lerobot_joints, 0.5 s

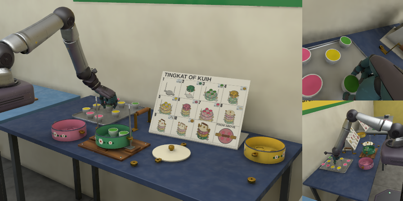R joints 1 69 15 80 89 -40 -35, 672 17 36, 18 10 -98, 50 -87 0, 22, tips 15 21 124, 15 73 125, 6 44 71, -10 40 63, -21 39 56. Torso joints 765. Base. Camera -697 -1315 659, 76 58 -30, 61 -80 -1
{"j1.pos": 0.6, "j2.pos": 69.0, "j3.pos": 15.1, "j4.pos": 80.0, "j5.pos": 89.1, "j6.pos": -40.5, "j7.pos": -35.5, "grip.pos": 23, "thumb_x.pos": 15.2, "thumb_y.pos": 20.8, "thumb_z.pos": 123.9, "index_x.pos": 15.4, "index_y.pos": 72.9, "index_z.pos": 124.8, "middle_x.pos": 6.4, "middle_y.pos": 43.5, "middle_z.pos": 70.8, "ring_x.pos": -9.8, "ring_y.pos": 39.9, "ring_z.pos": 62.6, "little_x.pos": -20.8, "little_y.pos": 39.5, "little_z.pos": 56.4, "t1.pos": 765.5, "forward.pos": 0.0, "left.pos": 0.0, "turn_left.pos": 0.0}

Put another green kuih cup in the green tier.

{"j1.pos": 9.7, "j2.pos": 48.6, "j3.pos": 16.0, "j4.pos": 100.0, "j5.pos": 81.5, "j6.pos": -29.4, "j7.pos": -42.3, "grip.pos": 8, "thumb_x.pos": 16.0, "thumb_y.pos": 31.4, "thumb_z.pos": 122.0, "index_x.pos": 16.4, "index_y.pos": 62.0, "index_z.pos": 122.9, "middle_x.pos": 6.4, "middle_y.pos": 43.6, "middle_z.pos": 64.8, "ring_x.pos": -9.7, "ring_y.pos": 40.7, "ring_z.pos": 56.9, "little_x.pos": -21.0, "little_y.pos": 40.5, "little_z.pos": 52.4, "t1.pos": 765.5, "forward.pos": -0.2, "left.pos": -0.2, "turn_left.pos": 0.0}
